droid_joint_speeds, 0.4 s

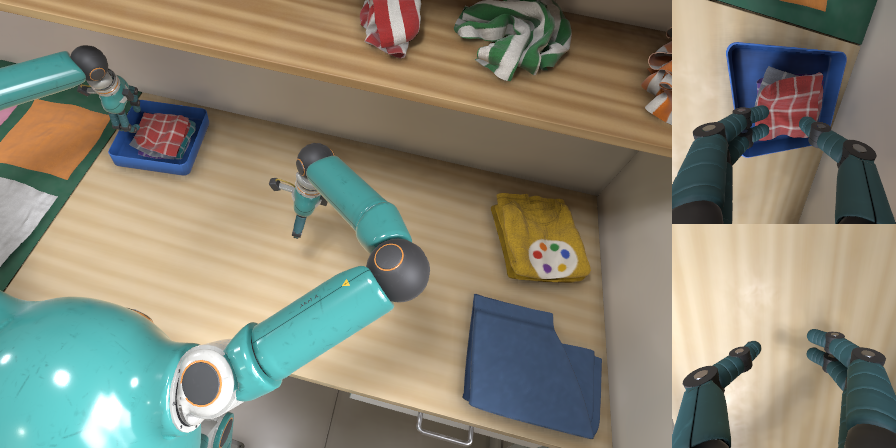R joints 144 81 -117 107 117 -67 40, 502 -242 918, 3 14 -99, 100 6 4, 51, tips 0 -34 146, 12 33 146, -12 33 146. L joints 130 64 -103 74 101 -69 -138, 682 262 930, 30 3 -95, 95 10 30, 33, tips 0 26 145, 12 -24 147, -12 -24 147. Torso joints 379. Base. Camera -62 -414 1842, 53 8 -84, 24 -97 6

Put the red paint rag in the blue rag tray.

[0.03, 0.03, 0.01, 0.05, -0.01, -0.02, 0.02, 0.50, 0.000, -0.012, 0.000, 0.000, 0.012, 0.000, 0.000, 0.012, 0.000, 0.05, 0.07, 0.01, 0.13, -0.02, -0.04, 0.08, 0.64, 0.000, 0.014, 0.000, 0.000, -0.012, 0.000, 0.000, -0.014, 0.000, 0.000, 0.000, 0.000, 0.000]
